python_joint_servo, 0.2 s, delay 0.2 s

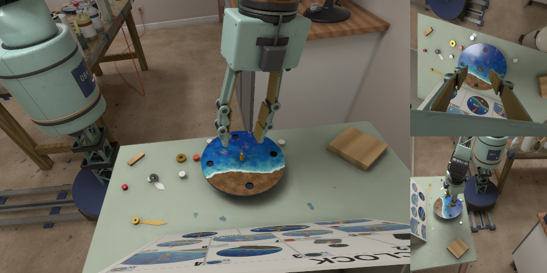R joints 32 49 94 -14 43 59, 688 -467 126, -16 -9 -98, 97 16 -18, 69. Torso joints 231. Camera 630 -841 493, -5 71 -70, 99 -3 -11
arm.servo_j([0.550, 0.847, 1.646, -0.236, 0.756, 1.030])
arm.gripper.move(0.069)
torso.move(0.231)

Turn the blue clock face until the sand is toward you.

arm.servo_j([0.622, 0.852, 1.712, -0.039, 0.586, 0.972])
